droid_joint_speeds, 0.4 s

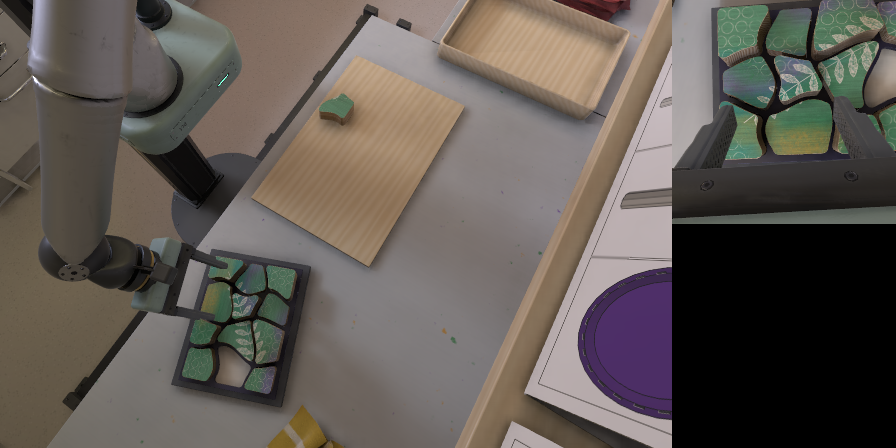R joints 5 43 -54 126 88 64 38, 416 -259 95, 51 22 -83, 39 -92 0, 79. Torso joints 528. Camera 673 -229 758, -20 26 -94, 85 53 -3

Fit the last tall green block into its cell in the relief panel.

[-0.32, -0.22, 0.10, 0.36, -0.08, 0.01, -0.48, 0.28, -0.003]
